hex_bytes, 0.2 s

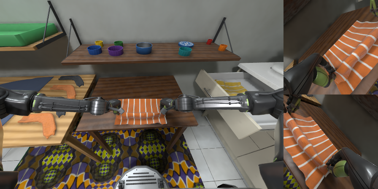R 144 531 371, -1 100 3, -39 -3 92, 0, tips 15 43 124, 23 53 127, 4 52 126, -13 47 122, -28 49 109. L -155 533 365, 2 100 3, -23 3 -97, 0, tips 17 -33 124, 21 -46 124, 8 -48 126, -13 -47 122, -28 -49 109. Base. Head -2 45. Camera 1335, 0 71 71, 100 0 0

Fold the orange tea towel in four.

7EA8308658287F4801FFF8008008008008008008008008008008008008008008007F87D68637EA7E8800FFF800800800800800800800800800800800800800800800800800800800800
